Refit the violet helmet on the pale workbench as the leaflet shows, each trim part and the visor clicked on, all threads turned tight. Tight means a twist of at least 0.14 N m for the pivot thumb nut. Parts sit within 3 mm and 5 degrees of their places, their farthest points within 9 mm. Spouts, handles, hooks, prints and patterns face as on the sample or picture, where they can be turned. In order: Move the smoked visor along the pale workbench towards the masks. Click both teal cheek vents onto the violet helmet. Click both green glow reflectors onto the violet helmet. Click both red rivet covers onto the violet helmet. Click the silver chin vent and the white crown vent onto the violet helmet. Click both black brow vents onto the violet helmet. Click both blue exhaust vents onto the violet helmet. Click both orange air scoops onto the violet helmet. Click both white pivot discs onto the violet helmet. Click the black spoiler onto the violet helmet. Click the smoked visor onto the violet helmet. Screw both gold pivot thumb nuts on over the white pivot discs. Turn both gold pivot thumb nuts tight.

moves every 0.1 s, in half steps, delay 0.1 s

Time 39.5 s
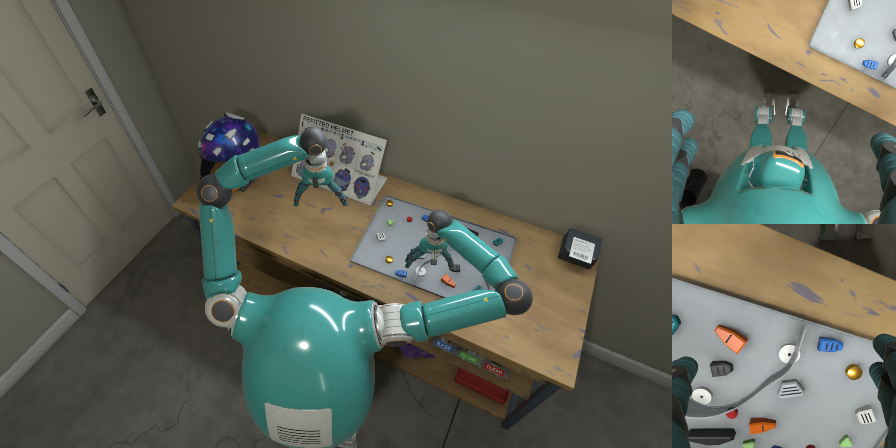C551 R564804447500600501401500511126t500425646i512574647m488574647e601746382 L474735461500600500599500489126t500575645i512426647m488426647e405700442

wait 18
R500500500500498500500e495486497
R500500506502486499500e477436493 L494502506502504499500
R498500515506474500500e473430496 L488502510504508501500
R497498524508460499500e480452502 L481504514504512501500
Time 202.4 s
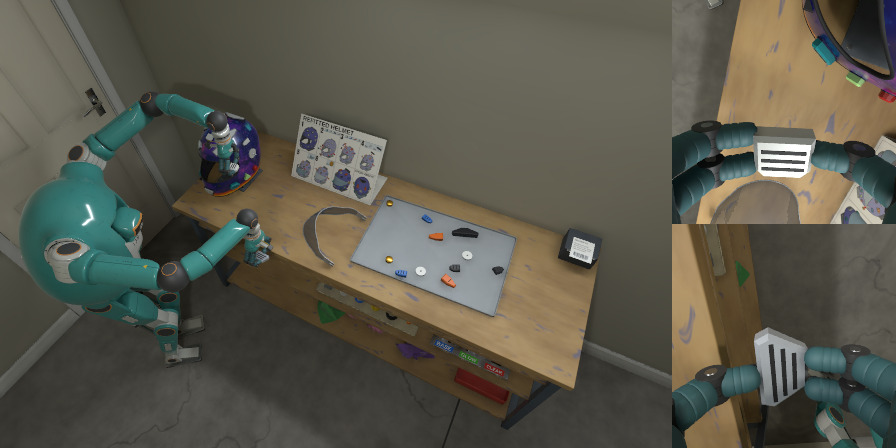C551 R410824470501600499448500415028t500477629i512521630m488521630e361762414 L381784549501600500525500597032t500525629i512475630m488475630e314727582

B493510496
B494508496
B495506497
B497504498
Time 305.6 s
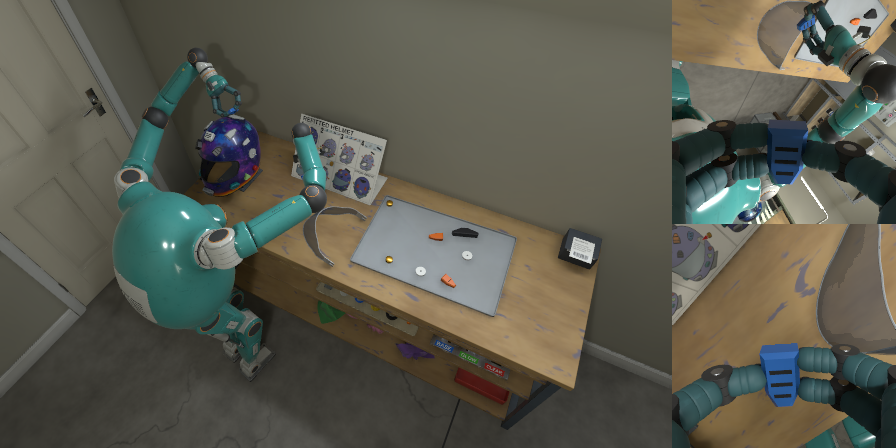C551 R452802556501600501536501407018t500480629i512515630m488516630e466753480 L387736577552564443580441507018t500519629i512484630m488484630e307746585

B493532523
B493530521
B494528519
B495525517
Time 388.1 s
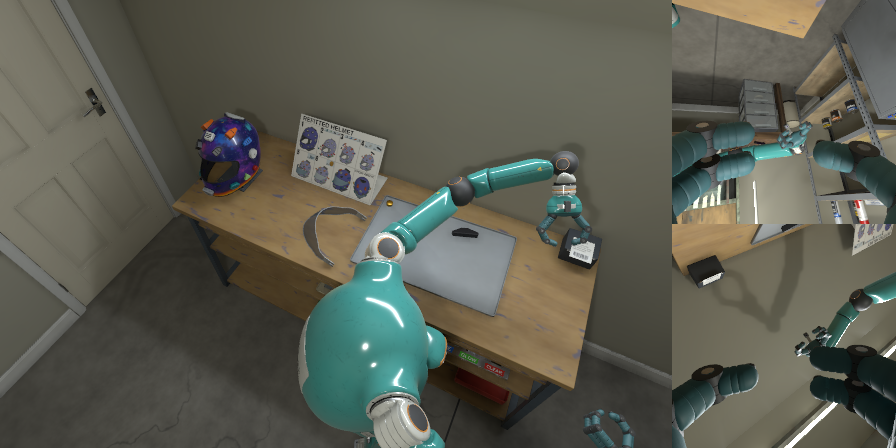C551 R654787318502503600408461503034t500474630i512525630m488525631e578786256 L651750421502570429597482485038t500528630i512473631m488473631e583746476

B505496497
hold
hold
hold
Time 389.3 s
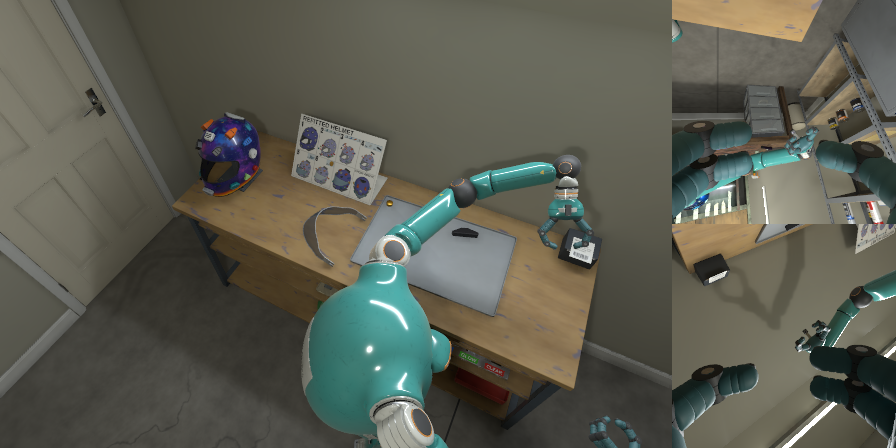C551 R656787316503503600408461504034t500474630i512525630m488525631e580786253 L651755424502572430595476478043t500531630i512470631m488471631e586748475

L463566577509528476500
L460570580511530476500
L460572580511532476500
L460572580511532476500
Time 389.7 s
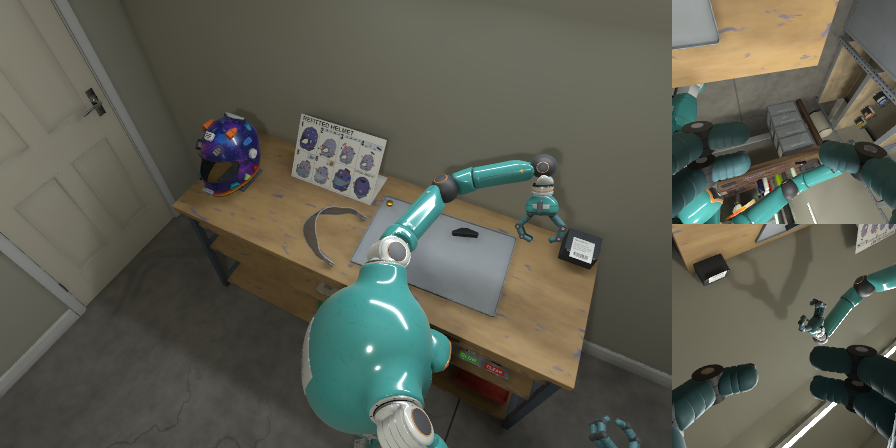C551 R656787316503503600408461504034t500474630i512525630m488525631e580786253 L644768439502575434584463460045t500532630i512470631m488470631e575754487

L461572582511532476500
L463572581512532477500
L463572581512532479500
L462572579512532479500
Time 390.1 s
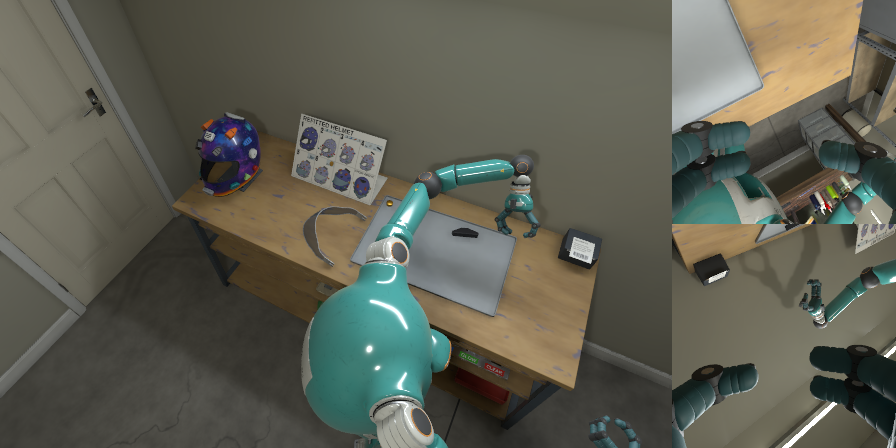C551 R656787316503503600408461504034t500474630i512525630m488525631e580786253 L634786459501581441561453436045t500532630i512470631m488470631e563759495

L462570579512534479500
L464572578513534481500
L465574580515534481500
L463574581515534483500
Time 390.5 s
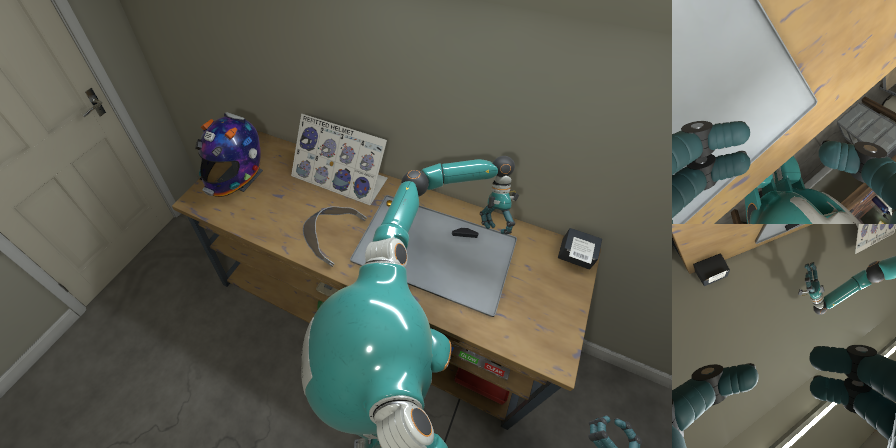C551 R656787316503503600408461504034t500474630i512525630m488525631e580786253 L626802477500586449536453420045t500532630i512470631m488470631e553761500

L464572578516532484500
L466574578517532486500
L466576578519532488500
L468574577522532489500
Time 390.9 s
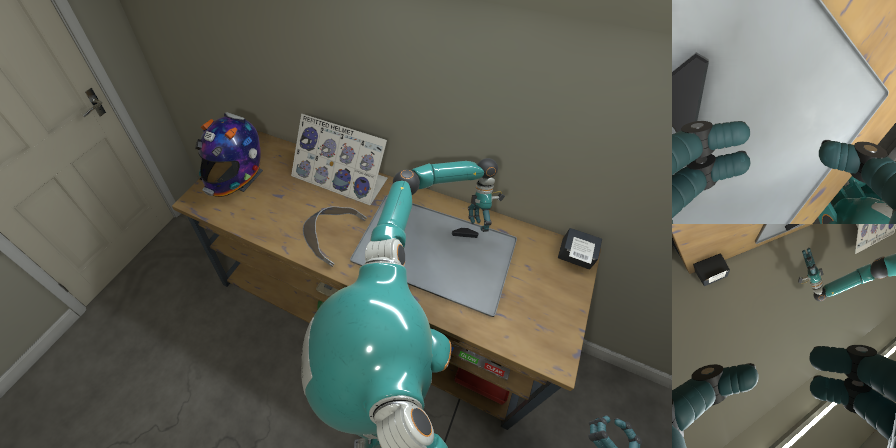C551 R656787316503503600408461504034t500474630i512525630m488525631e580786253 L617819495499592460510460409045t500532630i512470631m488470631e546762502

L472570572524528490500
L476564562523524495500
L483550545522516497500
L491536530521510500500
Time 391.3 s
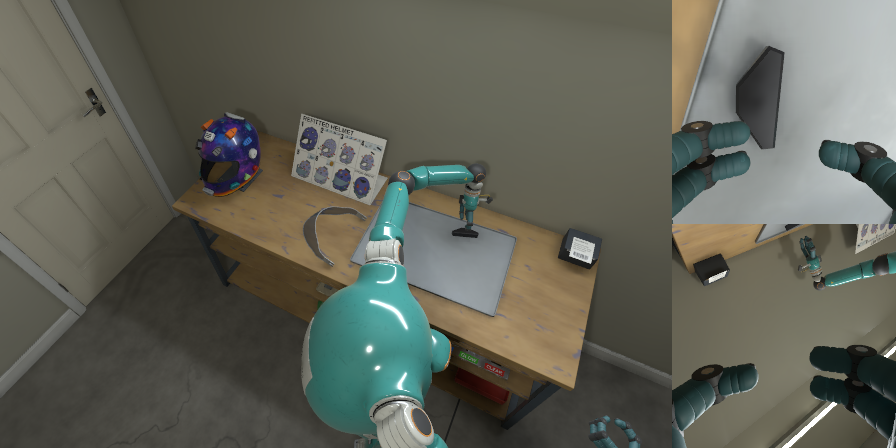C551 R656787316503503600408461504034t500474630i512525630m488525631e580786253 L611834510498597476489476403045t500532630i512470631m488470631e542764503

L497518516515504500500
L499506504
hold
hold
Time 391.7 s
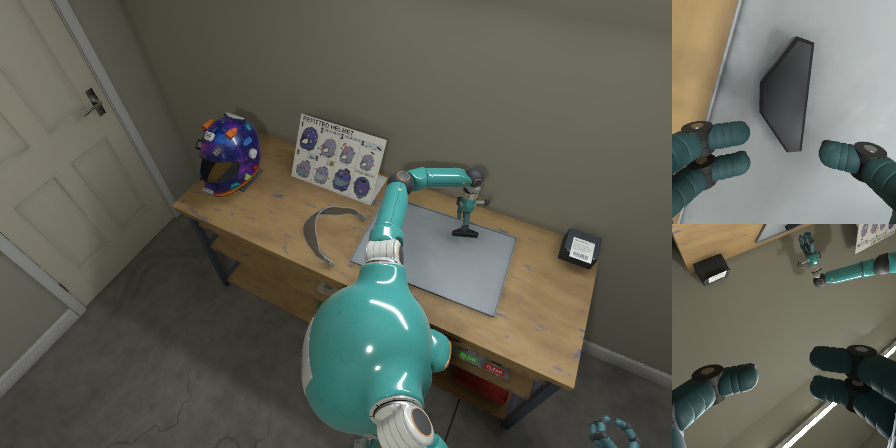C551 R656787316503503600408461504034t500474630i512525630m488525631e580786253 L610837513498599485486484402045t500532630i512470631m488470631e541765503

hold
hold
hold
L500498500
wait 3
L512516513506502500500
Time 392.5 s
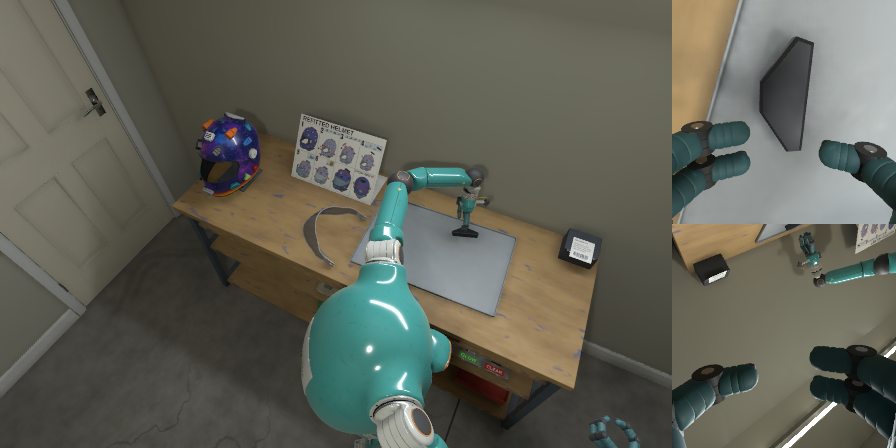C551 R656787316503503600408461504034t500474630i512525630m488525631e580786253 L610837513498599485486484402045t500532630i512470631m488470631e541764504

L526530523514502498500
L528536523516502497500
L523532520514502498500
L514526512
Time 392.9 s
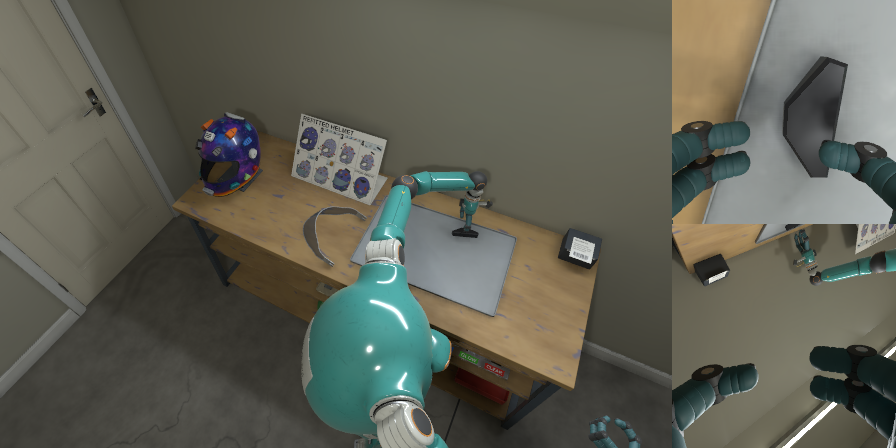C551 R656787316503503600408461504034t500474630i512525630m488525631e580786253 L615843517499600494484493401045t500532630i512470631m488470631e545769502

L506522505504500499500
L501516502
L500512500
L500506500
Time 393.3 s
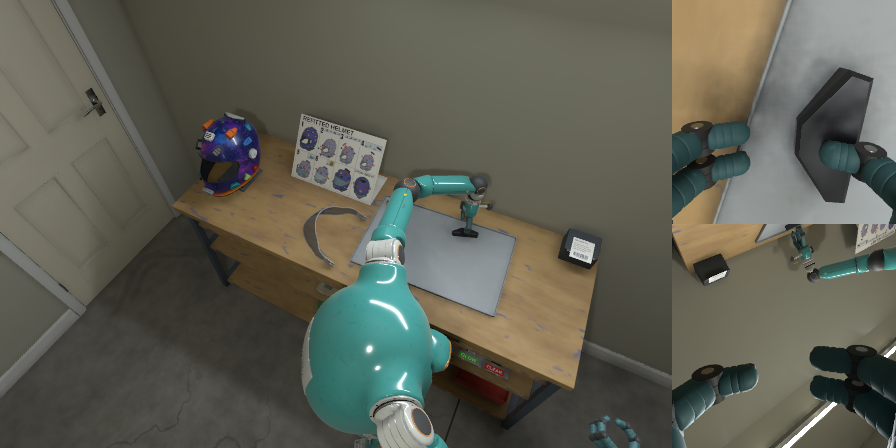C551 R656787316503503600408461504034t500474630i512525630m488525631e580786253 L616847519499600496484496401045t500532630i512470631m488470631e547772501

L500504500
L495504497
L491504492
L486504488
L483504485
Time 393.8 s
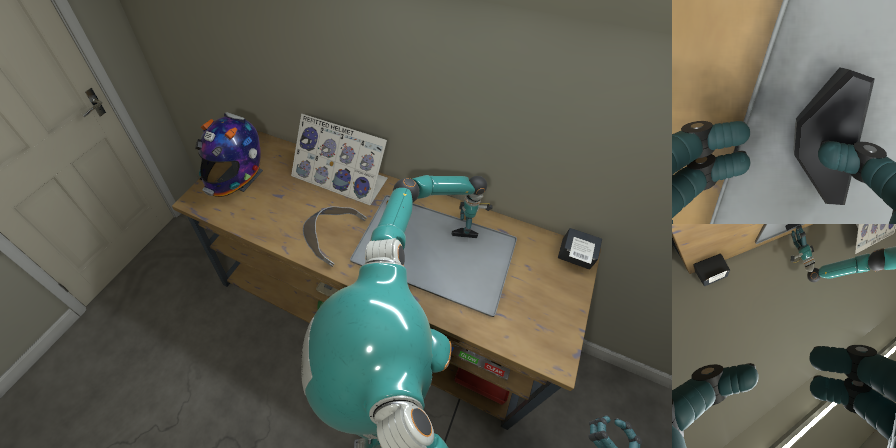C551 R656787316503503600408461504034t500474630i512525630m488525631e580786253 L616847518500600496484496401044t500531629i512470631m488470631e546772501

L483504486
L486502490
L491494492
L496484495t500501501
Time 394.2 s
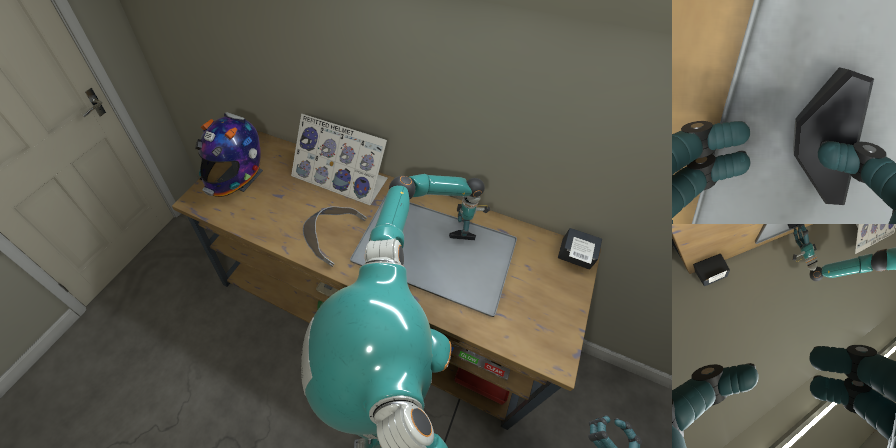C551 R656787316503503600408461504034t500474630i512525630m488525631e580786253 L613847515500600496484496401044t500531629i512470631m488470631e542770503

L497472490496500501500
L496466482490500503500
L495466478488500502500
L497472476488500502500
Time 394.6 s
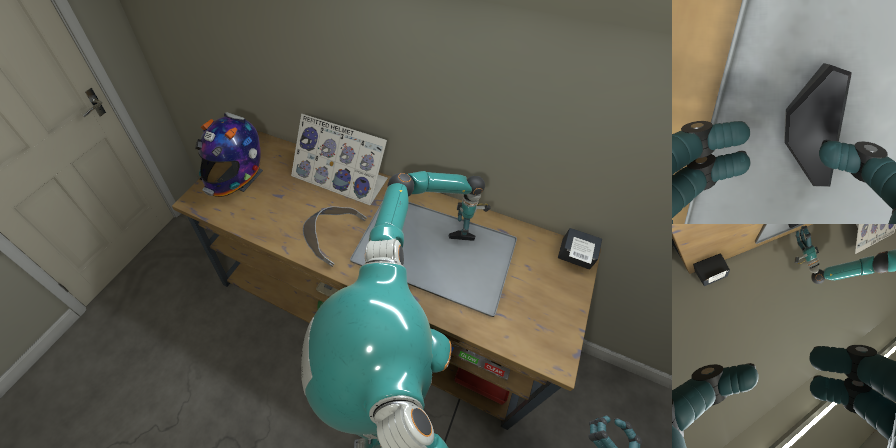C551 R656787316503503600408461504034t500474630i512525630m488525631e580786253 L612842513498600493484493402045t500532630i512470631m488470631e541766503

L495482477488500502500
L496490482490500501500
L498496492
hold
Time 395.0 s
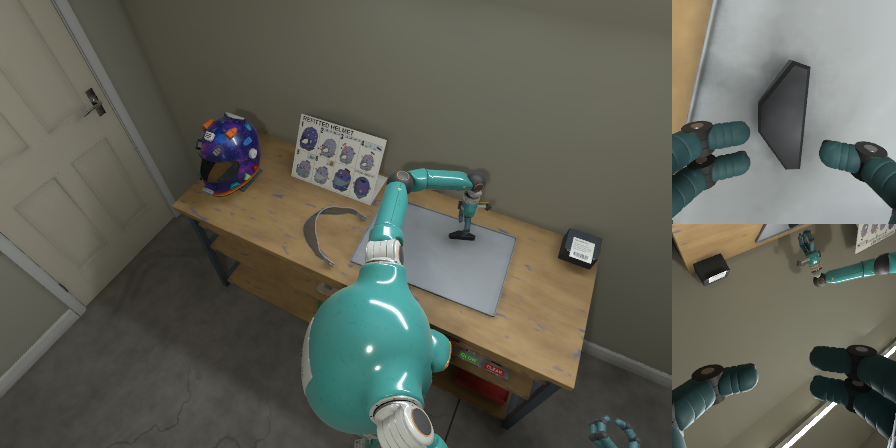C551 R656787316503503600408461504034t500474630i512525630m488525631e580786253 L611838509498599485484485402045t500532630i512470631m488470631e540764504

hold
L500514500
L499528498503500501500
L502538499
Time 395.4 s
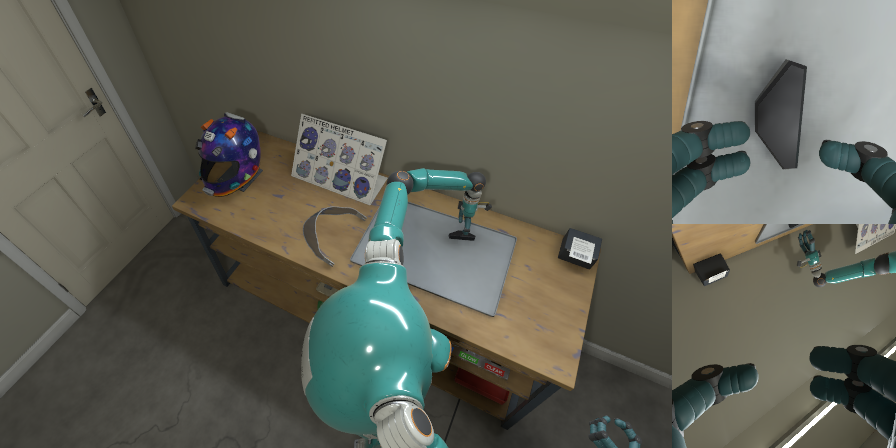C551 R656787316503503600408461504034t500474630i512525630m488525631e580786253 L611838508498599484484484403045t500532630i512470631m488470631e541765504

L502538499
L500534500
L500528500
L500522500
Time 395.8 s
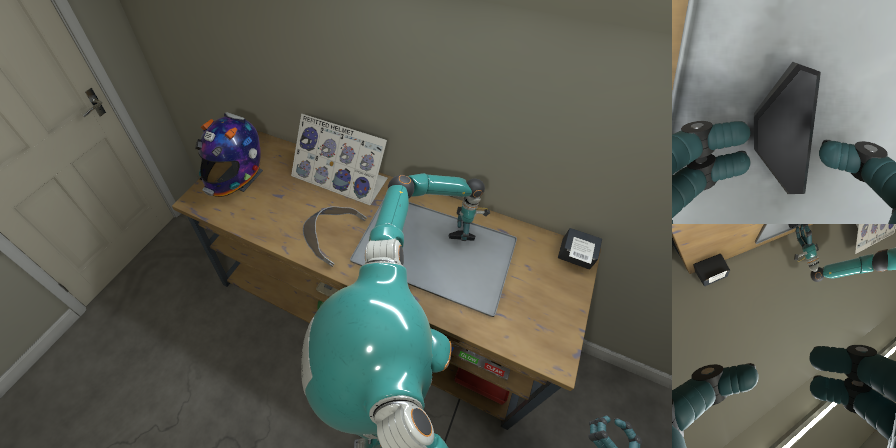C551 R656787316503503600408461504034t500474630i512525630m488525631e580786253 L611846508497599485485485402045t500532630i512470631m488470631e542769503

L500516500
L500514500
L500512500
Li500499500
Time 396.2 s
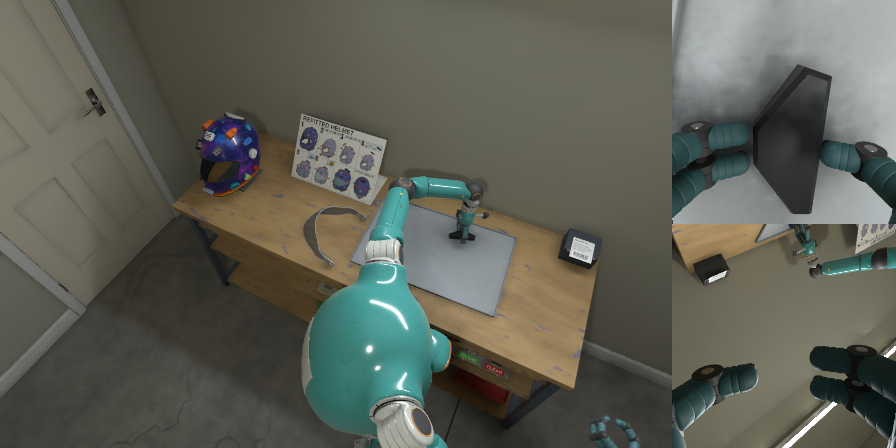C551 R656787316503503600408461504034t500474630i512525630m488525631e580786253 L611850508497599485485485402045t500532630i512470631m488470631e542772502

Lm500499500
hold
Li500498501
Lt500497500i500503501m500503501
L500500500t500496500i500504501m500504501
L499498498t500496500i500504501m500504501
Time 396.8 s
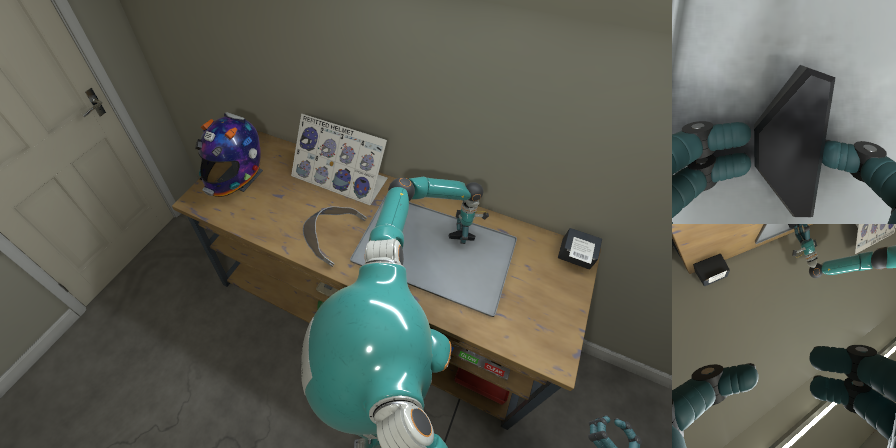C551 R656787316503503600408461504034t500474630i512525630m488525631e580786253 L611851508497599486485486402043t500531630i512471630m488471630e542772502

L499498498t500499499i500501500m500505500
Lt500497499i500502499m500502499
L500498500t500491496i500507497m500506497
Lt500486495i500511496m500510496
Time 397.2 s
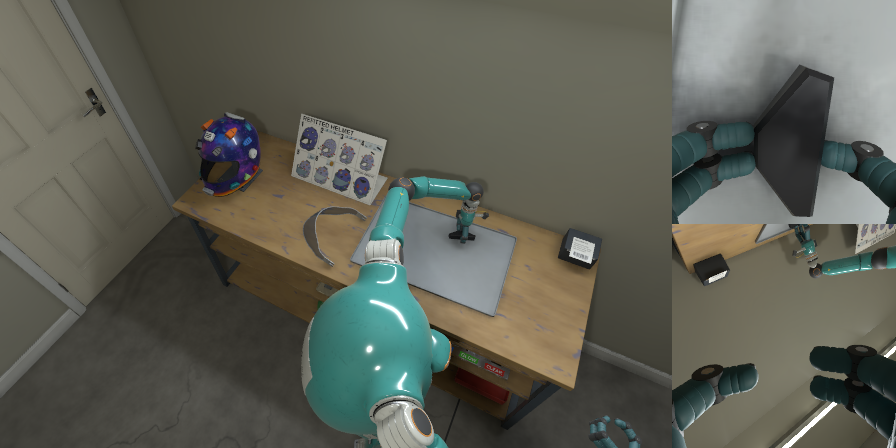C551 R656787316503503600408461504034t500474630i512525630m488525631e580786253 L611851508497599485484485402039t500530630i512473630m488473631e542772502

Lt500486494i500511495m500511495
Lt500486494i500512495m500512495
L501488496t500486495
L500468487498498501500t500487495
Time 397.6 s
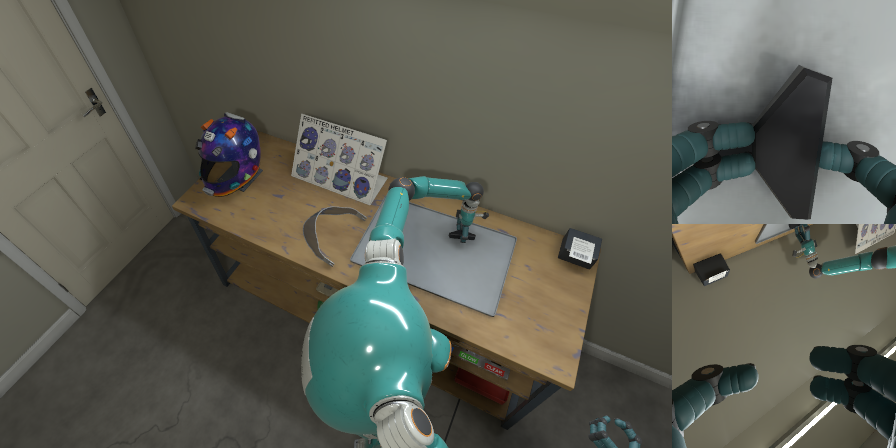C551 R656787316503503600408461504034t500474630i512525630m488525631e580786253 L611850508497599485485485402036t500527628i512474630m488474630e542772502

L501444470496496499500
L504424453494494500500
L507414437492492501500
L510410426489492499500
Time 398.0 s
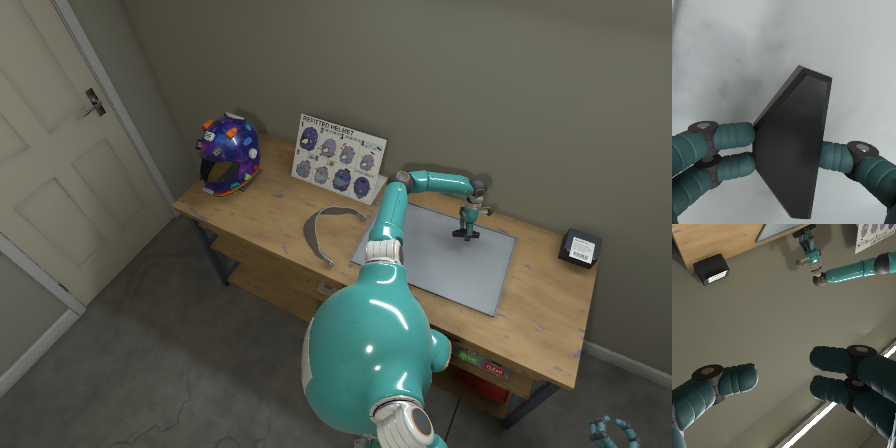C551 R656786316503503600408462504034t500474630i512525630m488525631e580786253 L612837500498598482488482402036t500527629i512474630m488474630e540765504

L508410420488490502500
L508410420489490504500
L508412420489490504500
L507412416489490504500
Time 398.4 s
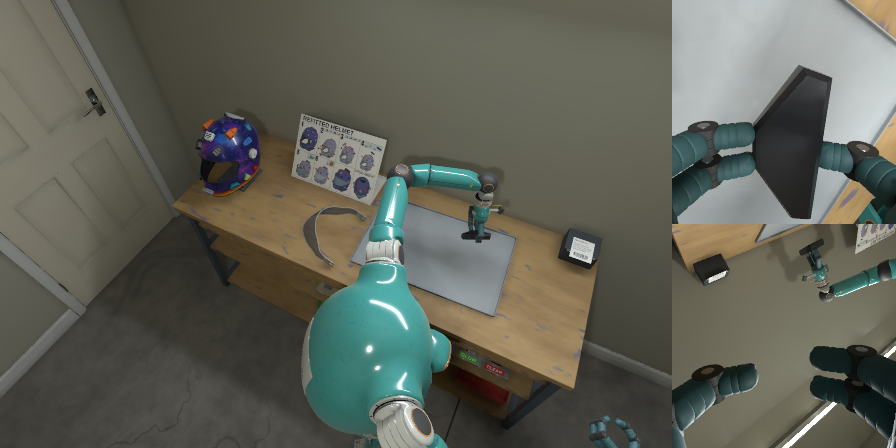C551 R656787316503503600408461504034t500474630i512525630m488525631e580786253 L614817482498597474495474404036t500527629i512474630m488474630e540757504

L505412415489490506500
L505414417492490507500
L503416415492490509500
L500418414493490511500
